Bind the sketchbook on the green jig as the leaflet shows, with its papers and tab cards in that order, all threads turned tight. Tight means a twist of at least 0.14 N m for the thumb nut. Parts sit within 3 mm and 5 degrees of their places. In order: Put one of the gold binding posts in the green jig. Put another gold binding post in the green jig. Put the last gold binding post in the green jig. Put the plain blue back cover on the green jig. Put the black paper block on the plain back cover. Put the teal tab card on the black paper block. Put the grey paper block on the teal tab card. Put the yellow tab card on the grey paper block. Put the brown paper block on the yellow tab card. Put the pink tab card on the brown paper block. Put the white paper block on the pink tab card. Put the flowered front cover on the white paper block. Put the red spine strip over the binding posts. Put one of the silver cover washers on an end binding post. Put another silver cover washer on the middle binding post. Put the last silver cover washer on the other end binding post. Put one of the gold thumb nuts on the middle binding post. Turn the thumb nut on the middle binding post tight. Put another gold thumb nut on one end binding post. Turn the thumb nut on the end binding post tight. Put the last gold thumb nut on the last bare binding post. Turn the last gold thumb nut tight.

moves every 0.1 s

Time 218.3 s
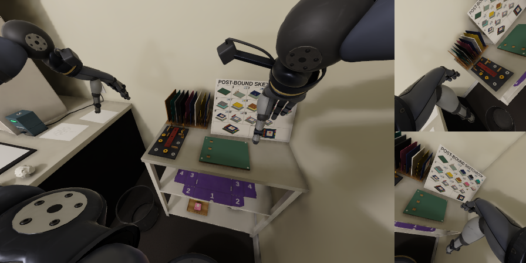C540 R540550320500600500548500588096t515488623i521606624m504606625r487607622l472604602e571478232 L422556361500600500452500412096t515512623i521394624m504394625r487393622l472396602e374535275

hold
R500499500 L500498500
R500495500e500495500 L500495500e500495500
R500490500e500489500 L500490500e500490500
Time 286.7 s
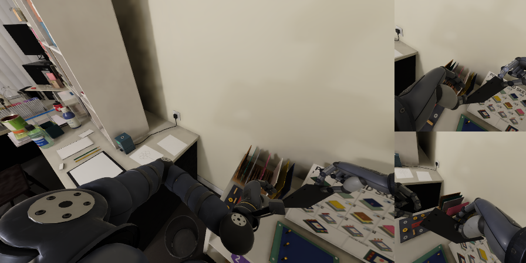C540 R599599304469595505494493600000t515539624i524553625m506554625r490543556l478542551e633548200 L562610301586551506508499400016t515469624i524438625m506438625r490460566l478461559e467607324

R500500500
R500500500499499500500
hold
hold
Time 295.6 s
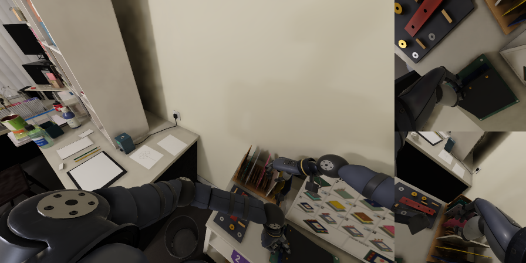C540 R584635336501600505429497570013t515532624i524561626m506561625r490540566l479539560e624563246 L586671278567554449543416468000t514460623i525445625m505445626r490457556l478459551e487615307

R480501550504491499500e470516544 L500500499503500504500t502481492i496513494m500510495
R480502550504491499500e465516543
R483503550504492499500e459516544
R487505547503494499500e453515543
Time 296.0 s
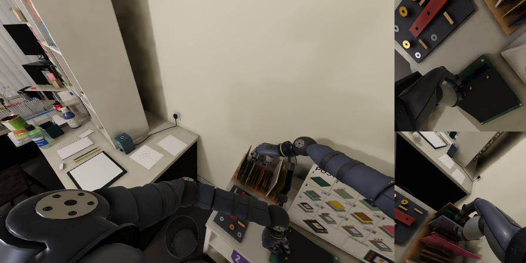C540 R576636358500599511420494560013t515532624i524561626m506561625r490540566l479539560e608570265 L586671277565557450546418466000t514459623i524445625m506445626r490457556l478459551e489614307

R494509534e459512532
R500509521501499500500
R503506509
Lt503482493
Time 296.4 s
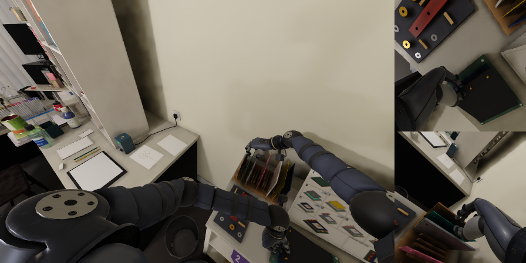C540 R574639368500599512418493557013t515532624i524561626m506561625r490540566l479539560e594575275 L586671277565557450546418466000t514459623i523445625m506445626r490457556l478459551e489614307

R502500500 L500500500
hold
hold
R500506500 L500501500t502487495i498510496m500508496
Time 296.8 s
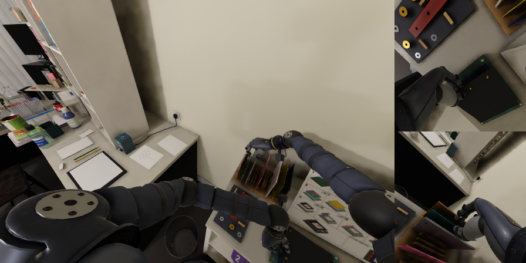C540 R575639369500599512418493557013t515532624i524561626m506561625r490540566l479539560e594575276 L586671278565557450546418466000t514459623i523445625m506445626r490457556l478459551e489614307

R501512500500500499500 L501502499t501495499i499504499m500503499
R501514500 L501502499501500501500t500501500i500499500m500499500
R501512500t500503500i500495500m500496500 L500502500502500501500t500502500i500498500m499498500
R500507500t500504500m500495500 L498500501503500503500t500503499i500497499m500497499
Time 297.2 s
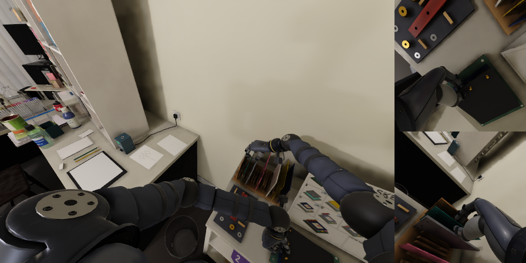C540 R575645369501599512418494557012t515533624i524560626m506560625r490540566l479539560e591578277 L586672277565558451546419465004t514461624i524442626m506442626r490457556l478459551e489614307

Ri500494500m500495500 L495498503503500505500t500504500i500497500m500496500
R500500500t500504500i500494500m500495500 L494497504504500505500t500508500i500494499m500493499r500501502l500500503
Rt500503500i500494500m500495500 L494498504504500505500t500507501i500495500m500495500r500502506l500501503
Rt500503500m500495500 L496499502503500504500i500496500r500501504l501502506
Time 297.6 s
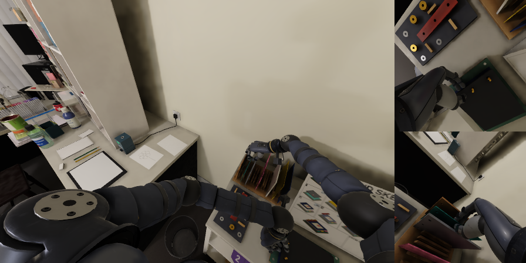C540 R575645369501599512418494557002t515537624i524554626m506554625r490540566l479539560e590578277 L584671279561565454551424461014t514466623i524438625m506437626r490458557l478459552e491612307

Rt500504500 L498501501502500503500t501502501i500499500l501501504
Rt500503499i499496498m500498499 L500501500502500503500r500500502l500500503
Rt501510496i498493497m499496497r500501498l500500498 L502501499l500500502
Rt502517493i497490496m499493495r500500497l501500497 L503503499r500500502
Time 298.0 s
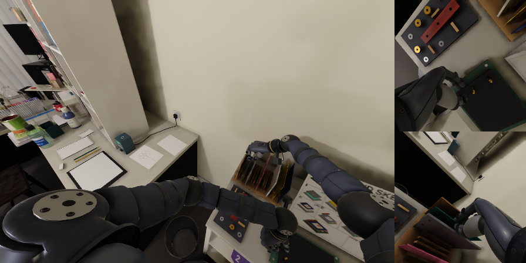C540 R575645369501599512418494557000t515538624i524551626m506552626r490540566l479539560e590578277 L583672279558569456555428458019t515470624i524436625m506436626r490459562l478460557e493611307

Rt502517493i497490496m499492495r500500497 L502505500m500501499r500500502
Ri497489496r500500497l501501497 L502506499r500500502l501500501e504498499
Rr500500497 L503505499r500500502
Rr500500497l500500498 L502503500
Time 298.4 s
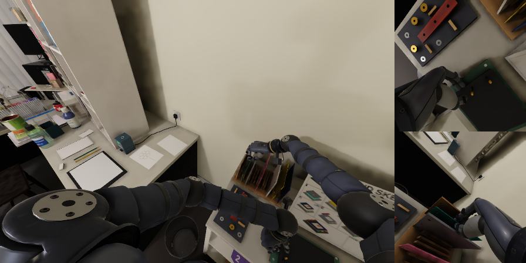C540 R575645369501599512418494557000t515539624i524551626m506551625r490540562l479540555e590578277 L585674279557569456555428458019t515470624i524436625m506437625r490459564l479460559e494611306

Rr500500497l500500498 Lr500501501l500501501
Lm500499501r500501501
Rr500501497l500501498
R500498500 L499500500m501498501
R500492500 L496495502
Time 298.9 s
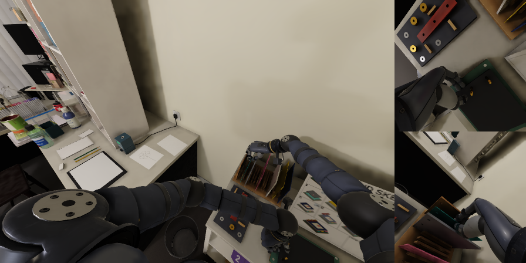C540 R575645369501599512418494557000t515539624i524551626m506551625r490541558l479541553e590578277 L585674279557569456555428458018t515470624i524436625m506437625r490460566l478461560e494611306

R500484500m500493497r499501498l500501498 L492489506501500500500
R500472499 L486479511503501499500
R499462499 L481471514506502497500t500499500i500502500m499502500
R499453499t501517493r500502499e517471495 L482466512512503493500t500495499i500501500m499503499
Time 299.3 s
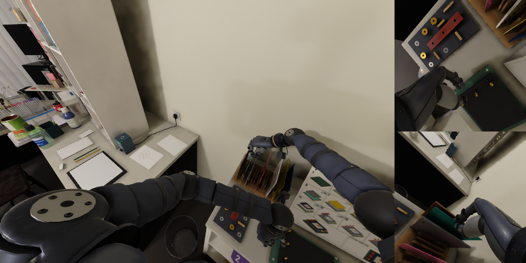C540 R575634369501599512418494557000t515539624i524550626m506551625r490542556l478542551e596572275 L579666284558570459553429454019t515470624i524436625m507436626r490460566l478461560e488610312

R497447499e517467495 L485464510519504490500t500499500i500501500m500502500e481500512
R498443498e514468495 L487461510522505488500e480510502
R499443495500501501500e512469493 L487459510524505487500e479514496
R504448487499505502500 L487458511525505487500e479515494
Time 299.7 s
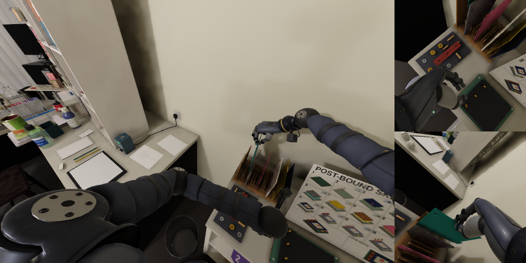C540 R574613368501599512418494557000t515539624i524550626m507551625r490543555l478542551e602558272 L574651288566570474539437433016t515468624i524437625m507438625r490460566l478461560e479612315

R510458476498509503500 L487458511525505486500e479515493
R518476464497514505500 L487459511525505486500e478513494
R523491455496518507500 L487459511525505487500e478509497
R525499451495520508500 L487460512525505487500e478506501
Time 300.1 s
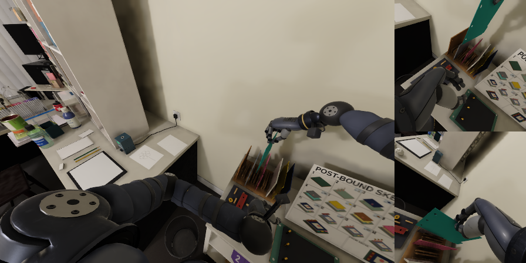C540 R581598353496600509432491573000t515539624i524550626m507551625r490543555l478542551e618549256 L567630295580560495521464409016t515468624i524437625m507438625r490460566l478461560e470617313

R524501451495520508500 L487461512525505487500e476505502
R522501452495520508500 L488466510522505488500e479500505
R520501451495520507500 L490472508518504490500
R517501449495519507500 L494481506513503493500
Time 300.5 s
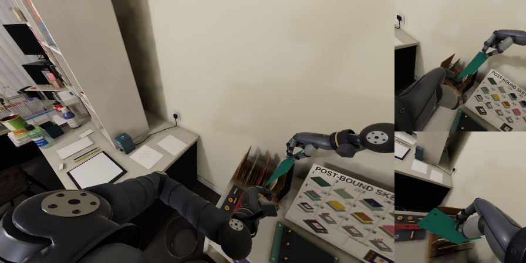C540 R591598332487599505459490591000t515539624i524550626m507551625r490543555l478542551e630545232 L562614300589545506510493401016t515468624i524437625m507438626r490460566l478461560e461616316

R515501448495518507500 L497489504508502496500
R513501450495518507500 L499495502
R511501454495516506500t503517493i497491496m499492495 L500498500501500499500
R507500466497512504500e500499464
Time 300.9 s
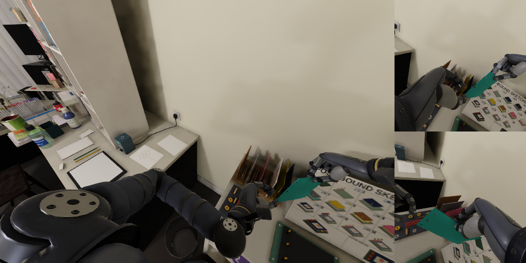C540 R597599310478598503486493599000t515539624i524550626m506551625r490543555l478542551e633545208 L562611301591541507508500400016t515468624i524437625m507438625r490460566l478461560e459615318

R504500479498508503500e499499477
R502500491
hold
hold
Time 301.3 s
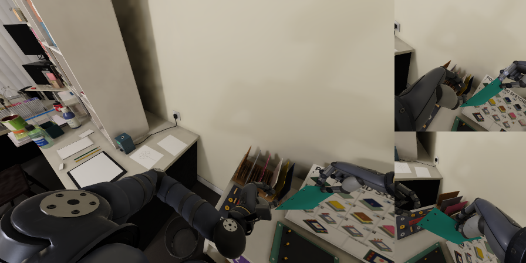C540 R598599304476597504493495600000t515539623i524550625m506551625r490543555l478542551e633545201 L562611301591541507508500400016t515468624i524437625m507438625r490460566l478461560e459615318

hold
L506503497499498500500
L513506494497496500500
L519508492496495500500e525507487
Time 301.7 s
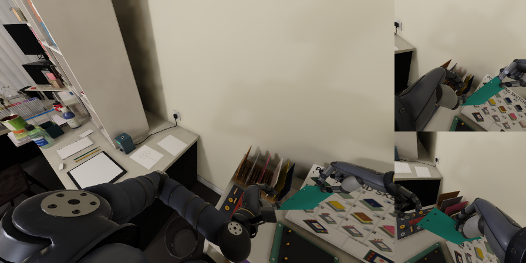C540 R598599304476597503493495600000t515539623i524550625m506551625r490543555l478542551e633545202 L565612300591541509511498401016t515468624i524437625m507438626r490460566l478461560e463617315

L522509493496494500500e527506487
L520508497
L514506500
L507503501
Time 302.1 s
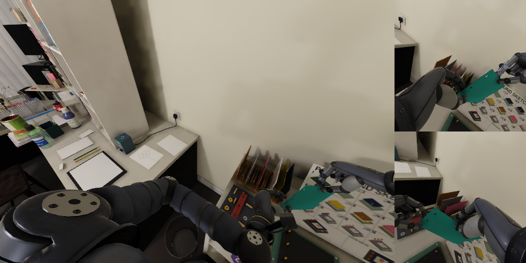C540 R598599304476597503493495600000t515539623i524550625m506551625r490543555l478542551e633545202 L573616298590541513516494401016t515468624i524437625m507438625r490460566l478461560e471619311

hold
hold
Lt500496500i500503500m500505500
Li500504500
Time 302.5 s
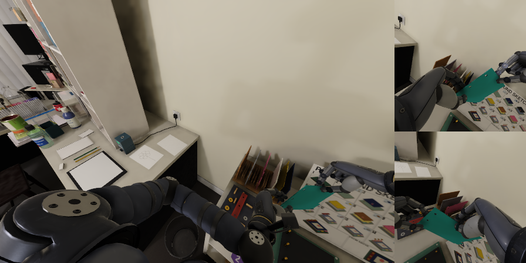C540 R598599304476597503493495600000t515539623i524550625m506551625r490543555l478542551e633545202 L573616299590541512516494401016t515468624i524437625m507438626r490460566l478461560e472619311

Lt500495500i500504500m500506500
Lt500495500i500504500m500506500
Lt500496500i500504500m500506500
Lt500496500i500504500m500505500
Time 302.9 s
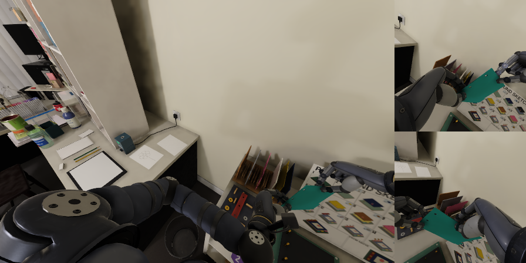C540 R598599304476597503493495600000t515539623i524550625m506551625r490543555l478542551e633545202 L573616299590541512516494401003t515462624i524443625m507446626r490460566l478461560e472619311

Lt500495500i500505500
Lt500500499i500505500m499501499
Lt500497499i500502500m499503499
Lt501491497i499502499m499507497r500500499l500499499
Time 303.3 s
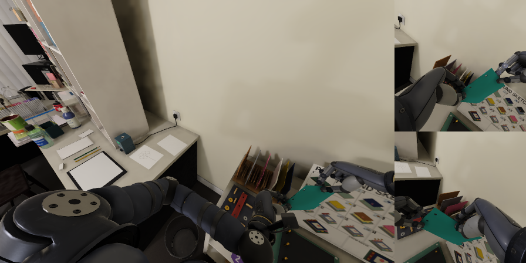C540 R598599304476597503493495600000t515539623i524550625m506551625r490543555l478542551e633545202 L573616299590541512516494401000t515462625i524447626m506447626r490460566l478461560e472619311

Lt501483494i498504497m499509496r500500497l501500497
Lt502479492i498507496m499510494
L500500498497499499500r500500497l501499497
Rt502512496i498493498m499494497 L501499495494497498500t502481493r500500497l501499497
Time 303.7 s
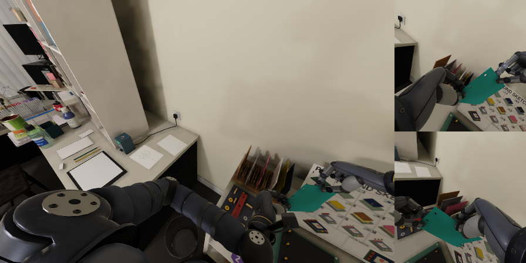C540 R598599304476597503493495600000t515540623i524550626m506551625r490543555l478542551e633545202 L573616298590541512517493402000t515459624i523447624m506448626r490460563l479461557e472619310

Rt501504499i499498499m500498499 L501498492492496497500i499506498m499511495e504510483
Rt500499500i500501500m500501500 L501498491490496497500t502482493r500500497l500500498e503515476
Rt500498500i500502500m500502500 L502498491489496497500e504513477
Rt500497500i500504500m500503500 L502499490489496497500i498507497m501511494r500499497l500500498e507508482
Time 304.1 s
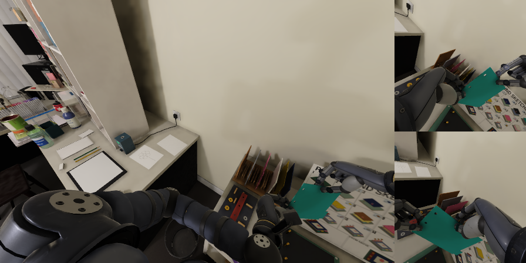C540 R598599304476597503493495600000t515538624i525553626m507553625r490543555l478542551e633545202 L574615295591539512522478405000t515459624i524447625m504449626r490460559l479460554e474624302

Rt500496500m500504500 L500506486487495497500e507505486
Rt500492500i500512500m500508500r500498504l500499504 L499514483486496498500e503507485
Rt500495501i499508500l500499503 L501519487485500499500t501482493r500499498l500499499e495507488
Rr500498507l501498506 L504523494484505500500e488506495
